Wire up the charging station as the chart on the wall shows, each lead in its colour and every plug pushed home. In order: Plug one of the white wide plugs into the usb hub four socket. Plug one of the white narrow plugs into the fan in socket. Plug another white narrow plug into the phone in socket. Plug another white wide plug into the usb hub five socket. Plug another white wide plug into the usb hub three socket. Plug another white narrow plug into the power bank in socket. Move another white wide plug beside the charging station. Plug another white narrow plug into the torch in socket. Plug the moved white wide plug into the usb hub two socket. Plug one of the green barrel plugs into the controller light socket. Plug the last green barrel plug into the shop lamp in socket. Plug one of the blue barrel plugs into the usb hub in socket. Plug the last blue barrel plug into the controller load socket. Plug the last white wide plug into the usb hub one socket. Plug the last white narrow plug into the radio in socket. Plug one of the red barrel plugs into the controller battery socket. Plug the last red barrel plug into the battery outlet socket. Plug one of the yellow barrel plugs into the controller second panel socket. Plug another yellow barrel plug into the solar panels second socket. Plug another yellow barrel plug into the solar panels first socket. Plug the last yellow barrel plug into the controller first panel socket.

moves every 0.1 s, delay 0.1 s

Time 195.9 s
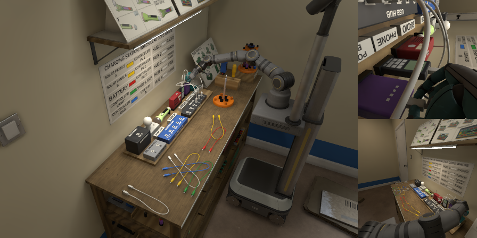C536 R513712662440575529453497412003t513528590i515549593m505538552e622658644

Rt504518489i504481486
Rt503517490i504482487
Rt503520488i504480485
Rt504522486i505479483
Rt504524484i506477480
hold
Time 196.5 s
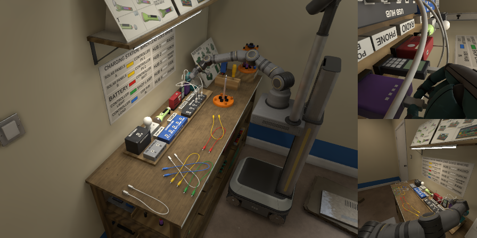C536 R513712663440574529453497412003t515528591i516548593m505538552e622658644

R500501500
R500503500
R500505500
R500506500t503521487i505480484
Rt503520488i505480485
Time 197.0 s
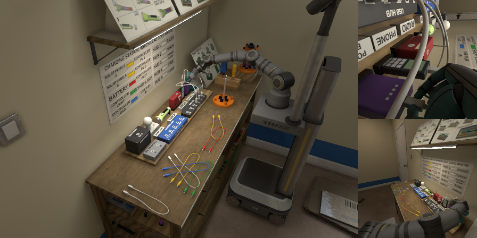C536 R513712663440574529453497412003t514528591i515549593m505538552e622658644

Rt504522486i505478483
Rt505524484i506477480
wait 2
R501503501t502513493i503486491
R501502501t501500500i500499500
Rt500499500i500501500
